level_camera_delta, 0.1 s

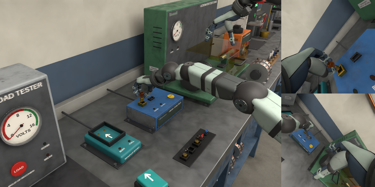R 289 246 861, 0 100 0, -78 0 63, 81, tips 13 -10 103, 18 89 104, 3 90 105, -11 90 102. L -1 474 874, -23 96 16, 75 28 -60, 19, tips 13 -23 104, 18 -55 105, 4 -55 105, -10 -49 102. Camera 1499, -1 48 88, 100 2 0

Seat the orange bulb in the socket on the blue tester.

R500500500500500500500 L504501496500500500485t501495499i500502499m500501499r500500500
